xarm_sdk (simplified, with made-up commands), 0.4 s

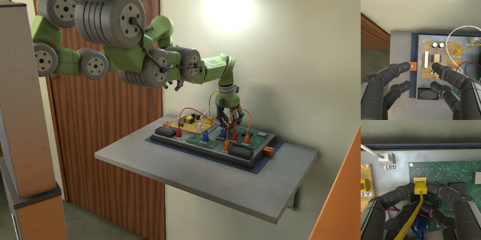R 654 40 71, 18 -1 -98, 39 -92 8, 14, tips 19 -15 146, 18 15 145, -18 5 147, -18 -6 147. L 517 248 212, 26 13 -96, 41 -91 -1, 35, tips 19 25 147, 18 -25 147, -18 -25 146, -18 25 147. Base. Camera -212 -920 618, 51 77 -38, 84 -55 0
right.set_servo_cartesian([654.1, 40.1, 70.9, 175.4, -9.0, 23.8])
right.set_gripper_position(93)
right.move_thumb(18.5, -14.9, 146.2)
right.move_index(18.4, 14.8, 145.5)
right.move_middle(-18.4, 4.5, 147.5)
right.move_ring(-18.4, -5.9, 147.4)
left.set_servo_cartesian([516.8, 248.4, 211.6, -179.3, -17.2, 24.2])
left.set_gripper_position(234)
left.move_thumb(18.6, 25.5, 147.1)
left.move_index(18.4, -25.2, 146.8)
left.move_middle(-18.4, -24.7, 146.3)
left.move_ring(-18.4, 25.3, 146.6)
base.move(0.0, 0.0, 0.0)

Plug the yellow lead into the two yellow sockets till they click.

right.set_servo_cartesian([655.6, 41.0, 67.9, 175.5, -9.0, 23.7])
right.set_gripper_position(3)
right.move_thumb(18.6, -4.7, 141.8)
right.move_index(18.4, -0.5, 139.3)
right.move_middle(-18.4, -14.9, 137.0)
right.move_ring(-18.4, 13.3, 137.0)
left.set_servo_cartesian([517.3, 248.4, 211.4, -179.2, -17.1, 24.2])
left.set_gripper_position(236)
left.move_thumb(18.6, 26.2, 146.7)
left.move_index(18.4, -25.1, 146.8)
left.move_middle(-18.4, -24.9, 147.1)
left.move_ring(-18.4, 25.1, 147.3)
base.move(0.1, 0.1, 0.0)
